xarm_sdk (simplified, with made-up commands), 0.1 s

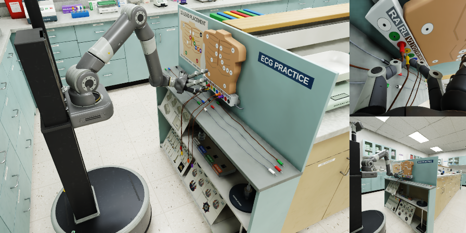R 710 3 862, 84 -51 -18, -11 -50 86, 5, tips 0 -15 175, 30 127 154, 0 12 178, -30 127 155. Base. Camera 5 -1159 1580, 33 76 -56, 91 -42 -2
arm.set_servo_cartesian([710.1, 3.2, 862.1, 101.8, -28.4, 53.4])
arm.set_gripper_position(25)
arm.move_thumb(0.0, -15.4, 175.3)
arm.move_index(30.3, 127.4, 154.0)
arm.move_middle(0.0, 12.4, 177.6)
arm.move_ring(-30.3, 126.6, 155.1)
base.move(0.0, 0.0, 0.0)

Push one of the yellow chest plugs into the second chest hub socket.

arm.set_servo_cartesian([715.8, 2.5, 863.0, 101.8, -28.4, 53.6])
arm.set_gripper_position(0)
arm.move_thumb(0.0, 12.3, 161.3)
arm.move_index(30.3, 128.1, 154.5)
arm.move_middle(0.0, -27.6, 152.6)
